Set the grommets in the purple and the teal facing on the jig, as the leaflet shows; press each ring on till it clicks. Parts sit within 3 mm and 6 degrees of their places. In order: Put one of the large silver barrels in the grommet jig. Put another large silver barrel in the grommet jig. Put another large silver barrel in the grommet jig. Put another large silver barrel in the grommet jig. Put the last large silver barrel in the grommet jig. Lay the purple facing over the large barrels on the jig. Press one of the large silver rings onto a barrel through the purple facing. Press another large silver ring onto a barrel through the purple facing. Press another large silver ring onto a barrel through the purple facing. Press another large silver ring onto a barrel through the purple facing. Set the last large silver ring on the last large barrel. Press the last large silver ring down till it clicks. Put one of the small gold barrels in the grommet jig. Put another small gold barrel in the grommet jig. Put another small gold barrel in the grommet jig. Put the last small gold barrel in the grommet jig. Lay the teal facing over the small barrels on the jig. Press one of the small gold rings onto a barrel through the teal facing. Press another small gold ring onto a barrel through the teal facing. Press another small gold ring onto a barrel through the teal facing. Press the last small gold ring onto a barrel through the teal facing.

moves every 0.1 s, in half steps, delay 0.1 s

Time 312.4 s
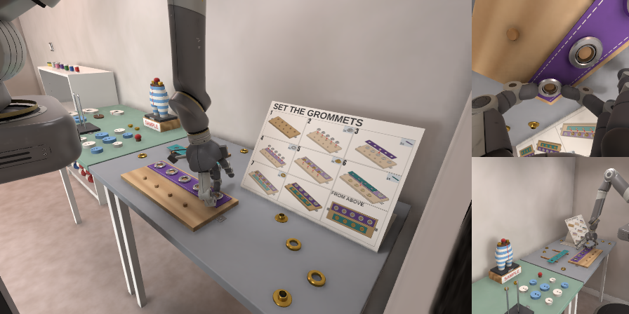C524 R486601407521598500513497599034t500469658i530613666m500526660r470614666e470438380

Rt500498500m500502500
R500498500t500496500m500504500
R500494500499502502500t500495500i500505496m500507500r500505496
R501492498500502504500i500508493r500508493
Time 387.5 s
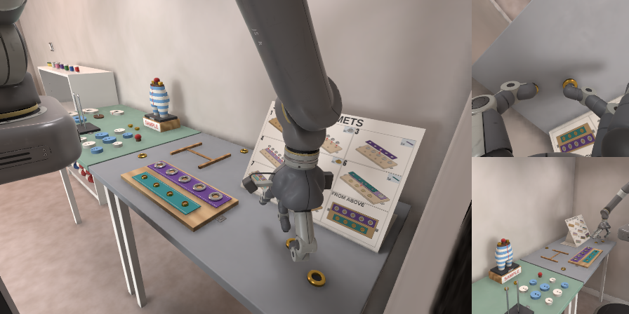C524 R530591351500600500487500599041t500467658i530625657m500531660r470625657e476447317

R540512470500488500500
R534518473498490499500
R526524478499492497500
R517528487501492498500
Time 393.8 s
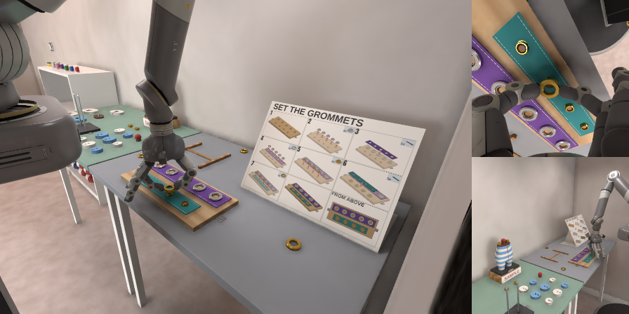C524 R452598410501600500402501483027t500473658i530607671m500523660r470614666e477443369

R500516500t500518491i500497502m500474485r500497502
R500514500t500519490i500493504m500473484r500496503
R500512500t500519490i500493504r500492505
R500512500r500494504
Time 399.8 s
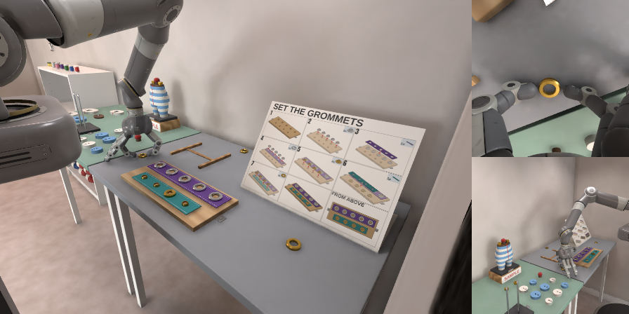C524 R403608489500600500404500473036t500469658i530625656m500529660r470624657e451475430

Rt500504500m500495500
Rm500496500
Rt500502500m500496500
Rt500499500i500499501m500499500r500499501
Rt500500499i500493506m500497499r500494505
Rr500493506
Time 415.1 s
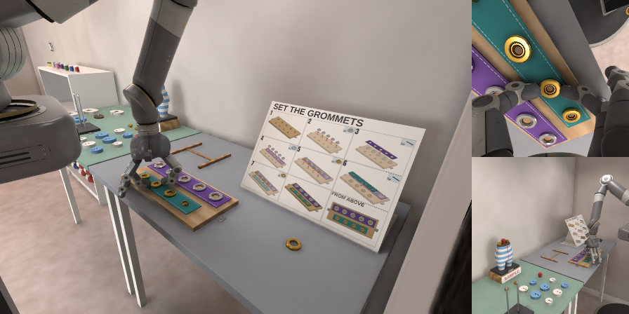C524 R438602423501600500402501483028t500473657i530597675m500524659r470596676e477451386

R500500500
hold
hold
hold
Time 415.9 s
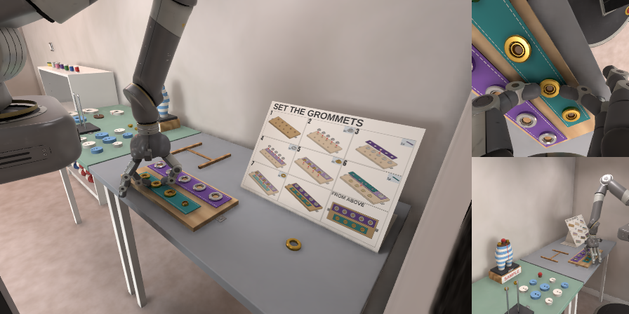C524 R438602423500600500402500483027t500473658i530595676m500524660r470595676e477450385

R500500500t500500499m500500501
R500498500t500498499m500502500
Rt500497500m500503500
R500496500t500495500m500505500
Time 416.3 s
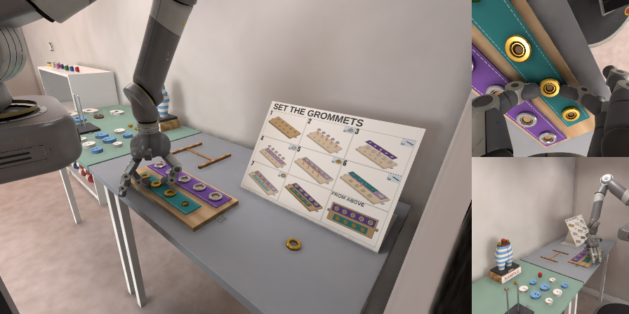C524 R438602423500600499402500483030t500472658i530595676m500525660r470595676e477450385

R500488500t500495500i500511494m500506500r500511494
R504480498i500519489r500517491
R522474485500508500500i500520488r500523486
R548472470500516500500i500518488r500516489e502470437
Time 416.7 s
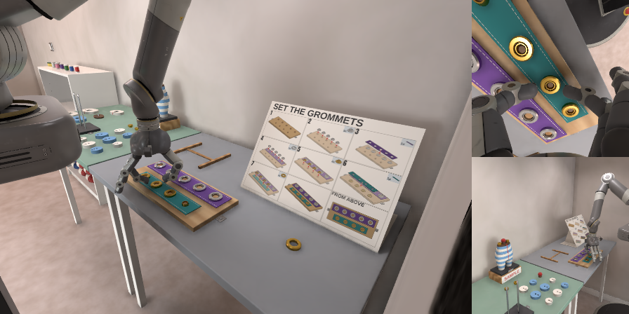C524 R440598422500600499401500485040t500467657i530611667m500531660r470611668e476446381

R572482456502520501500i500513491r500510492
R587494449502524501500i500509493r500507494
R593500447500526500500r500506495
R594500446498526499500e507494428
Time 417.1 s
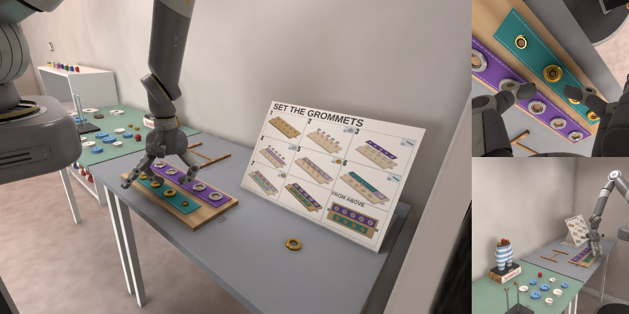C524 R458595411500600500400500503041t500467657i530624658m500531660r470623659e477441364

R593500443498524499500e507498428
R593500443500524500500e505500431
R594500446501526498500e502502437
R594502446499526497500e503506439
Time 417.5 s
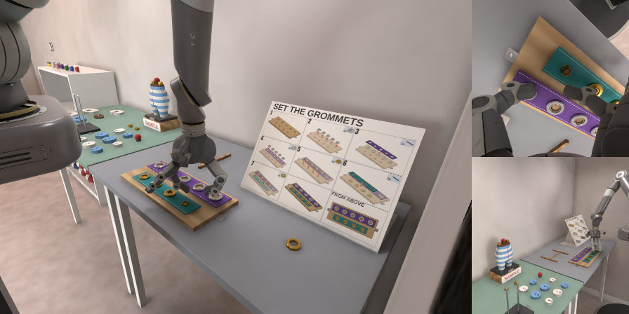C524 R479595399500600500402500522041t500466657i530624657m500531660r470625657e478441348

R592500445498524499500
R592500445500524500500
R593500447500526500500
R594500446500526500500
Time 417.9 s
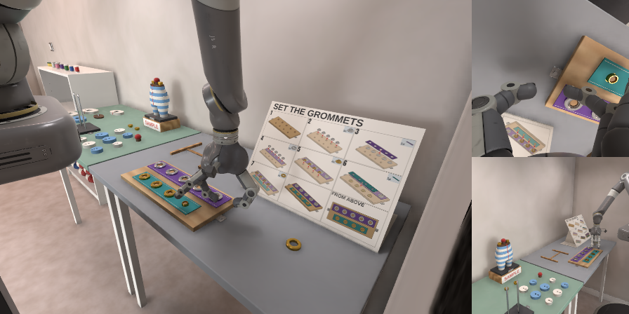C524 R499595386499600500409499540041t500466657i530624657m500531660r470625657e479444335

R592500445499524497500e505522452
R592500445499524497500
R592500445500526500500
R591502446500524500500
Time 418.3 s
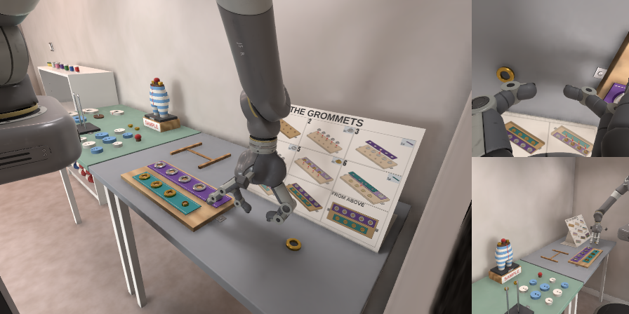C524 R520595374499600500418499557041t500466657i530624657m500531660r470625657e481450325

R580510454499522497500
R566516462499520497500
R542520476498514499500
R519522488498508499500
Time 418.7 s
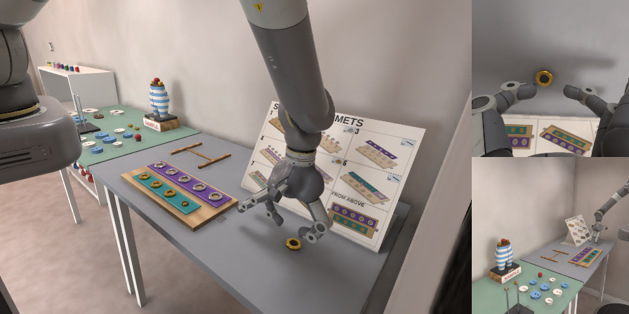C524 R534598366499600500427499568041t500466657i530624657m500531660r470625657e483455322

R506514497
R500504500
hold
hold
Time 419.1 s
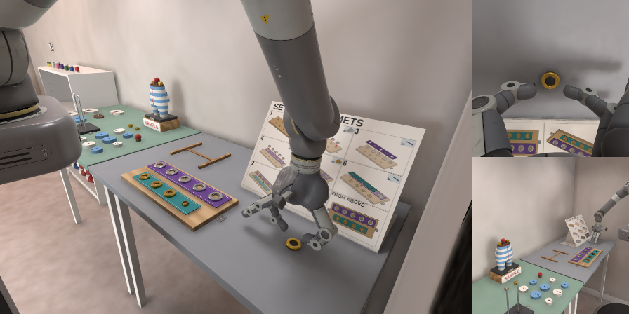C524 R535600365500600499428500570041t500466657i530624657m500531660r470625657e485458322

R499508502
R499518502
R500526500
R500530500e511524497
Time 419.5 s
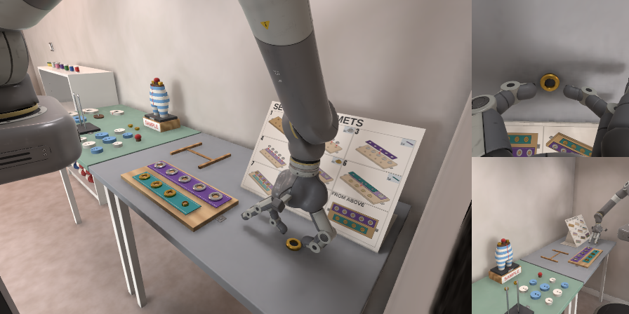C524 R535603365500600499428500570041t500466657i530624657m500531660r470625657e485459323

R499524502
R500516500
R499508502
hold
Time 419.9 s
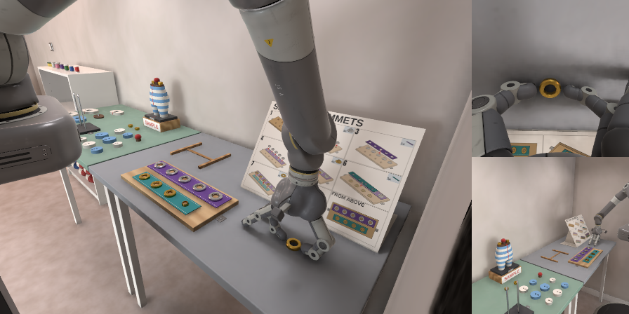C524 R535608365500600499428500570041t500466657i530624657m500530659r470625657e487463323

hold
Rt500506501m500496501
hold
Rt500505500
Rt500504500m500495500
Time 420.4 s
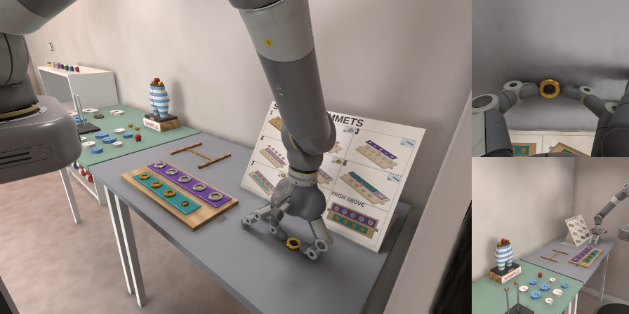C524 R535607366500600499428500570033t500471658i530624657m500527660r470625657e487463323

Rm500495500
Rt500503500m500499500
Rt500499499i500499501m500498499
Rt500500498i500495505m500497498r500496504
R500500500t500500499i500493506r500493506
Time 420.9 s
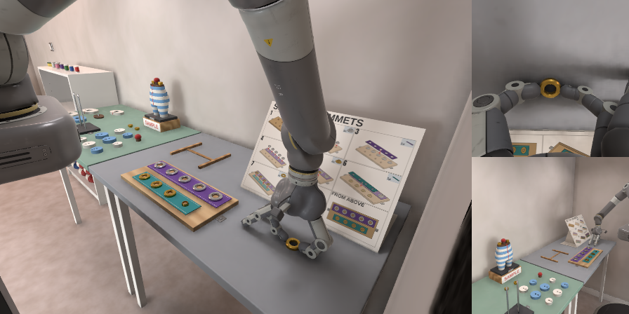C524 R535608366500600499428500570030t500472658i530624658m500525660r470625657e487463323

R500494500t500502499i500493506m500496499r500492507
R500488500i500494504r500493505
R500482500r500495504
R496468502500496500500i500498501r500497502
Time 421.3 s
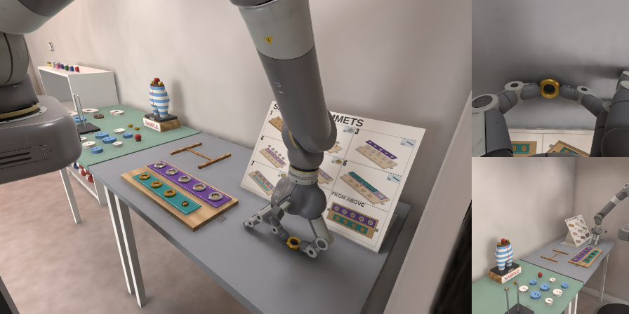C524 R535606365500600499428500570029t500472657i530616665m500524659r470617664e487462323

R491450504500492500500t500503499r500495503
R470450512500484500500r500497502
R441466526500476500500r500496503
R421484537500470500500m500497499r500495503
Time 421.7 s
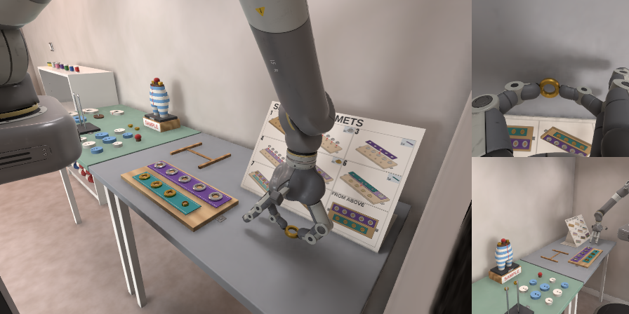C524 R530596368500600500422500562028t500472658i530608670m500524659r470611667e481452323

R411494541500466500500r500497502e487470515
R409500542499466502500
R409500542501468503500r500498501
R410500543502466501500r500498501
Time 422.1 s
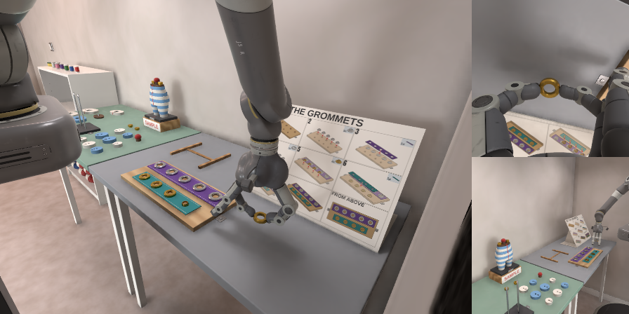C524 R513595375501600499410501544028t500472658i530608670m500524659r470608670e479447326

R409500542500466500500
R409500542499468502500e495484541
R410500543499468502500e498488540
R410500543502466501500e497488545
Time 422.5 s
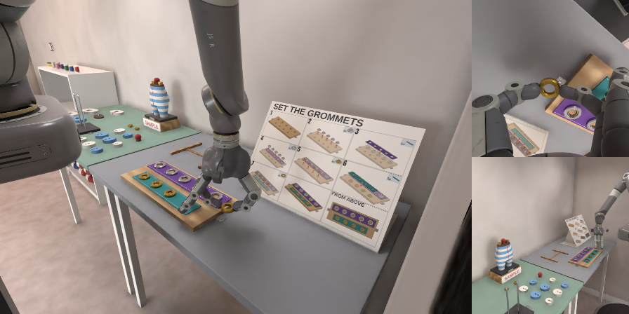C524 R493595385501600499402501519028t500472658i530608670m500524659r470606671e478442335

R409500542502466501500e499490550
R415504539499470502500e502496552
R428506532499474502500e505504547
R447510525500480500500
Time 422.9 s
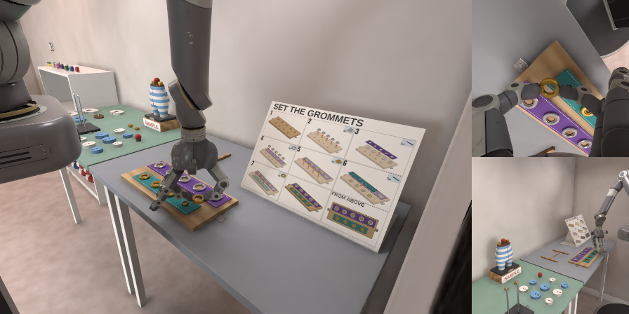C524 R473595394501600500400501494028t500472658i530608670m500524659r470606671e477440347

R469514514502486501500
R485512505501492503500
hold
R500500500
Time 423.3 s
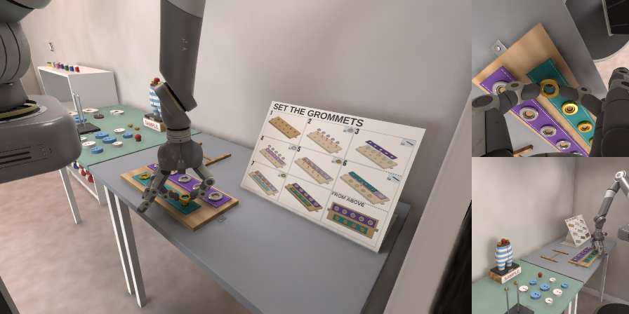C524 R465598398500600500402500482028t500472658i530608670m500524659r470606671e479442353

hold
R500500500
R500504500t500507497i500507495m500490496r500501499
R500512500t500513494i500506495m500481491
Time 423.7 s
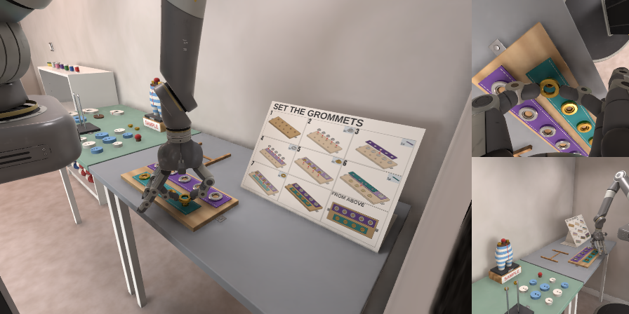C524 R465598398500600500402500482028t500472658i530608670m500524659r470606671e479442353

R500516500t500516493i500504497m500477488r500497501
R500516500t500516492i500501499m500476488r500495503
R499514502t500518491i500501499m500475487r500494504
R499512502i500501499m500474486r500494503
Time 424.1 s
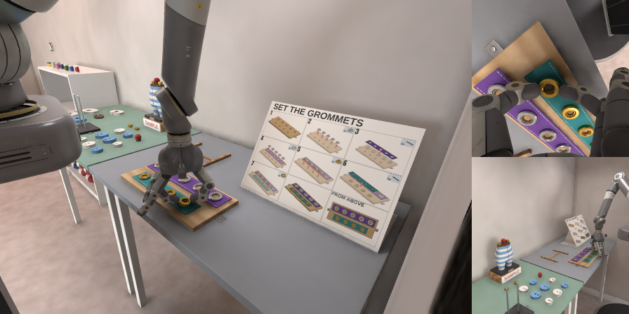C524 R465601398500600500402500483027t500473658i530609670m500523659r470604671e481445354

R500514500t500519490r500495502
R500518500i500503498m500472485r500496502
R500520500500500500500
Ri500503498m500471484r500498501
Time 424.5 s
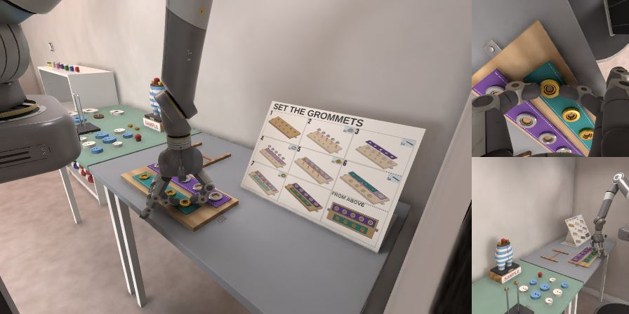C524 R465602398500600500402500483027t500473657i530605672m500524660r470598675e482446355

R499514502
R499506502
R499502502
R499502502
